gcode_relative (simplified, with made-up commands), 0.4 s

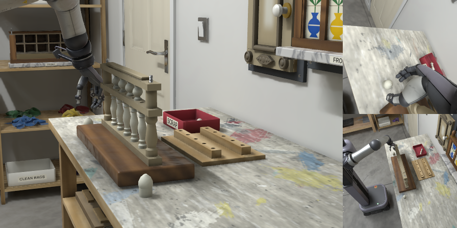R 473 131 84, -29 -10 -95, 90 32 -31, 41, tips 13 12 104, 20 66 105, 6 66 105, -8 33 56. Base. Camera 162 -1399 364, 35 92 -20, 94 -35 0

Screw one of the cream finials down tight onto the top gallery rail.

G91 G1 X2.9 Y0.2 Z-39.3 A0.0 B0.0 C0.0 S38.9
M100 (thumb) 0.0 -2.0 -0.1
M100 (index) -0.2 1.0 0.0
M100 (middle) 0.0 0.9 -0.2
M100 (ring) 0.8 0.3 0.7
